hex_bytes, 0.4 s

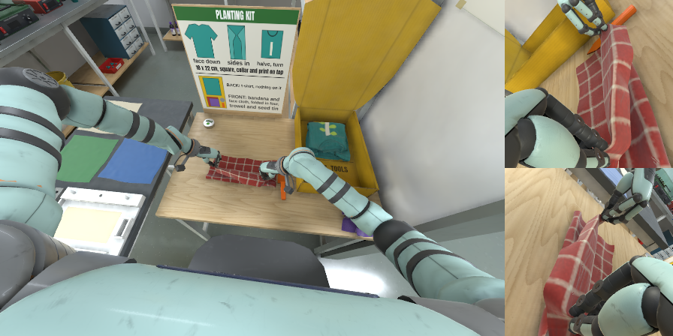R 51 599 325, -1 100 5, -88 -4 47, 0, tips 13 34 105, 19 43 106, 3 43 105. L -157 595 385, 3 100 4, -97 4 -26, 0, tips 12 -32 105, 18 -43 106, 4 -41 105. Base. Head 7 55. Camera 1441, 0 85 52, 100 1 0

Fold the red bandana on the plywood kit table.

79682287D7F37F67D9FFF8008008008008008008008008007677C48A77F27E0848FFF800800800800800800800800800800800800800800
